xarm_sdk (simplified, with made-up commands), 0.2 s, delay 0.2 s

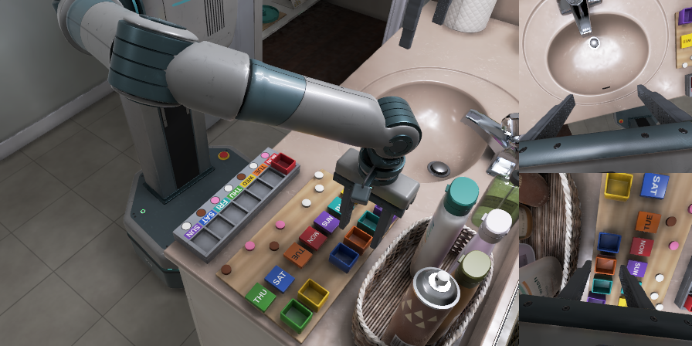R 709 -119 55, 0 0 -100, -100 -8 0, 57. L 550 283 243, 0 0 -100, 0 -100 0, 128. Camera 899 -579 726, -47 48 -74, 71 70 0
right.set_servo_cartesian([709.1, -118.6, 54.8, -179.9, 0.0, -85.5])
right.set_gripper_position(378)
left.set_servo_cartesian([549.6, 283.0, 243.1, -180.0, 0.1, 0.1])
left.set_gripper_position(850)

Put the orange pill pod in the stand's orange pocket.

right.set_servo_cartesian([709.3, -117.9, 34.9, -179.9, 0.0, -85.5])
left.set_servo_cartesian([550.0, 282.8, 242.9, -179.9, 0.1, 0.1])
